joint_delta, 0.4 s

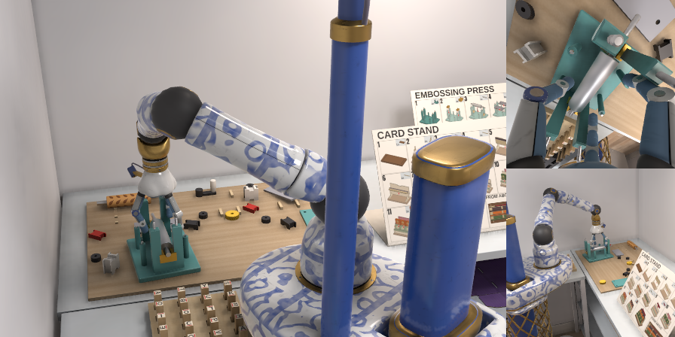R joints -44 59 -59 94 57 62 84, 554 55 106, -2 1 -100, -44 -90 0, 86, tips 0 -37 150, 48 34 147, -46 32 149. Torso joints 578. Base. Camera -635 921 935, 64 -64 -43, -71 -70 -1

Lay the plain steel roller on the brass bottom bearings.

R485451448468445576526506t500501500i510502498m500500500 T501 B500500500
